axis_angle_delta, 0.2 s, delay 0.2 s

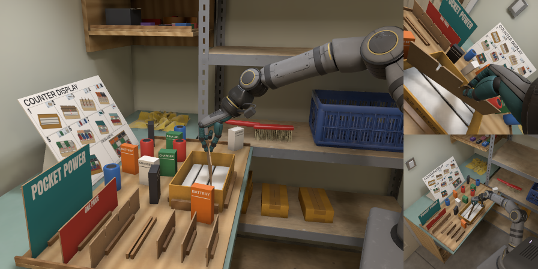R 596 -119 125, 4 5 -100, 90 43 6, 0, tips 13 34 105, 14 46 105, 5 37 56. Base. Camera 189 664 461, 46 -83 -32, -88 -48 1

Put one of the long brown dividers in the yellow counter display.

position: -0.2 0.0 -3.4; rotation: 0.11 0.12 -0.99 6.6; gripper: 0.0; thumb: 0.1 0.6 -0.2; index: 0.0 -0.5 -0.1; middle: 0.0 0.0 0.0
base: 0.0 0.0 0.0
